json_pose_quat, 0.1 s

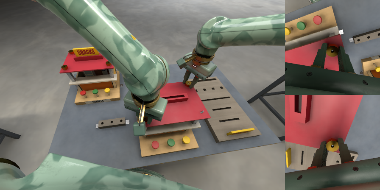R 513 -122 226, 0 0 -100, 67 74 0, 26. L 308 38 227, 0 0 -100, 20 98 0, 26. Base. Camera 146 14 583, 59 12 -80, 19 -98 0
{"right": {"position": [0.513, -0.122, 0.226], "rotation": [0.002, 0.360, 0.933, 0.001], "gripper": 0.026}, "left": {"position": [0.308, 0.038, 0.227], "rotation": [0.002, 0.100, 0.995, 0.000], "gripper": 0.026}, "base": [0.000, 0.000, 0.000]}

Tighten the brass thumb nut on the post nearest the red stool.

{"right": {"position": [0.513, -0.122, 0.224], "rotation": [0.002, 0.454, 0.891, 0.001], "gripper": 0.037}, "left": {"rotation": [-0.001, 0.261, 0.965, -0.001], "gripper": 0.012}}
